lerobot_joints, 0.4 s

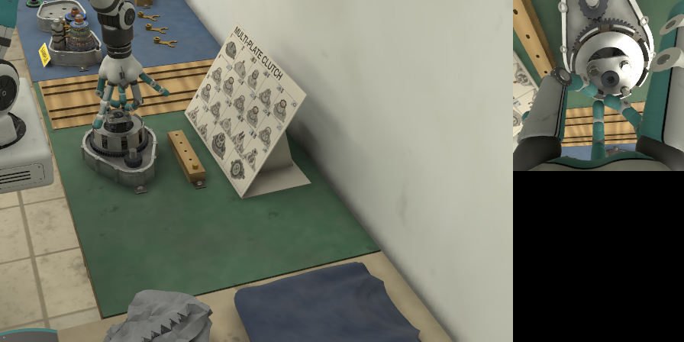R joints -40 23 124 -2 33 -75, 390 274 931, 2 -1 -100, -45 89 -2, 16, tips 0 -16 133, 111 -36 131, 10 13 133, -9 13 132, -111 -36 131. Torso joints 724. Base. Camera 62 -1268 1859, 34 74 -58, 92 -38 6
{"j1.pos": -40.3, "j2.pos": 22.9, "j3.pos": 124.2, "j4.pos": -2.3, "j5.pos": 32.6, "j6.pos": -74.7, "grip.pos": 10, "thumb_x.pos": 0.0, "thumb_y.pos": -16.0, "thumb_z.pos": 132.6, "index_x.pos": 110.9, "index_y.pos": -36.0, "index_z.pos": 131.0, "middle_x.pos": 9.7, "middle_y.pos": 12.9, "middle_z.pos": 132.7, "ring_x.pos": -9.5, "ring_y.pos": 12.9, "ring_z.pos": 132.5, "little_x.pos": -111.0, "little_y.pos": -36.3, "little_z.pos": 130.8, "t1.pos": 724.5, "forward.pos": 0.0, "left.pos": 0.0, "turn_left.pos": 0.0}

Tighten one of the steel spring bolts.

{"j1.pos": -39.8, "j2.pos": 18.5, "j3.pos": 124.1, "j4.pos": -0.1, "j5.pos": 37.0, "j6.pos": -77.0, "grip.pos": 10, "thumb_x.pos": 0.0, "thumb_y.pos": -15.5, "thumb_z.pos": 132.6, "index_x.pos": 112.3, "index_y.pos": -36.5, "index_z.pos": 129.6, "middle_x.pos": 9.9, "middle_y.pos": 13.0, "middle_z.pos": 132.6, "ring_x.pos": -9.9, "ring_y.pos": 12.3, "ring_z.pos": 132.5, "little_x.pos": -113.2, "little_y.pos": -37.0, "little_z.pos": 128.6, "t1.pos": 724.4, "forward.pos": 0.1, "left.pos": 0.1, "turn_left.pos": 0.0}
